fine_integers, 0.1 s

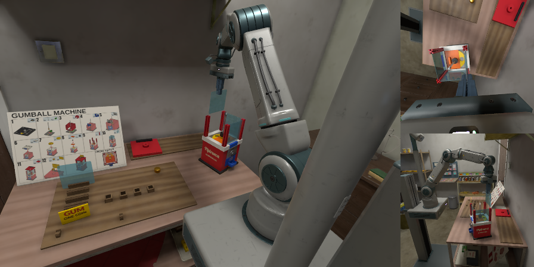R 622 -140 378, 0 0 -100, 95 31 0, 1. Base. Camera -167 377 615, 78 -43 -45, -44 -89 9
62237,-13961,37756,-18468,-25379,43,134,0,0,0

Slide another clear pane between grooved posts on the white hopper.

61897,-13865,37546,-18469,-25381,44,34,0,0,-3
